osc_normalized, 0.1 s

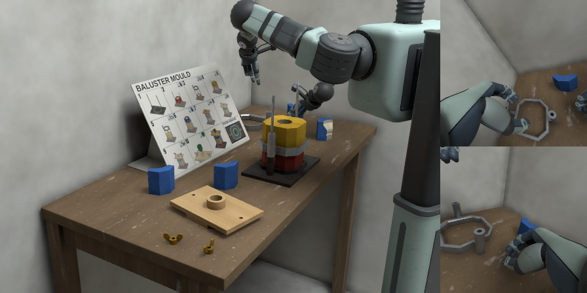R 573 -49 55, 39 45 -80, 76 -65 1, 7, tips 13 30 104, 20 50 105, 5 49 105, -8 34 55. L 648 54 193, -9 -26 -96, -95 32 0, 38, tips 13 -14 104, 20 -65 105, 5 -65 105, -8 -34 56. Base. Camera -796 995 598, 82 -45 -36, -48 -88 0

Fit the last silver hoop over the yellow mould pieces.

[-0.038, -0.053, 0.000, 0.000, -0.001, 0.041, 0.79, 0.001, -0.014, 0.003, 0.001, 0.007, 0.000, 0.000, 0.008, 0.001, 0.000, 0.000, 0.000, 0.045, -0.048, -0.106, -0.018, 0.004, 0.004, 0.05, 0.000, 0.000, 0.000, 0.000, 0.000, 0.000, 0.000, 0.000, 0.000, 0.000, 0.000, 0.000, 0.000, 0.000, 0.000]
